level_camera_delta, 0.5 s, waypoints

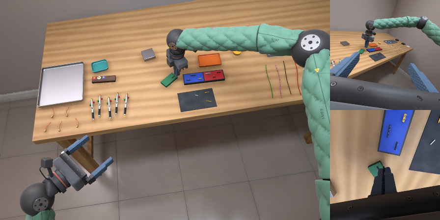R -20 1026 798, -4 100 -3, 51 -1 -86, 4. L -270 772 313, 67 14 73, 74 -9 -67, 110. Camera 1089, -6 86 50, 100 7 0

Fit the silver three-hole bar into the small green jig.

R474511506500474501502 L500500500500500500500
